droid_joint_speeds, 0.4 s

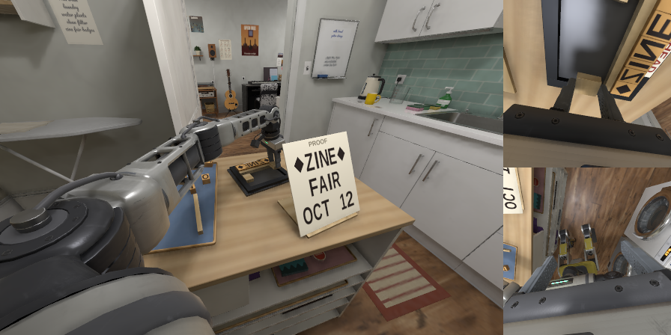R joints 164 32 -117 88 -31 110 -128, 300 -163 430, 0 0 -100, 0 -100 0, 110. L joints 85 42 -80 40 -93 81 159, 610 431 60, 20 -6 -98, 30 95 0, 39. Torso joints 338. Base. Head 45 32. Camera 103 63 414, 60 60 -52, 71 -71 0

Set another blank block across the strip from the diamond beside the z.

[0.00, 0.00, 0.00, 0.00, 0.00, 0.00, 0.00, 0.00, -0.02, 0.01, -0.01, 0.03, -0.01, -0.02, 0.04, 0.70, 0.000, 0.000, 0.000, 0.000, 0.00, 0.00]
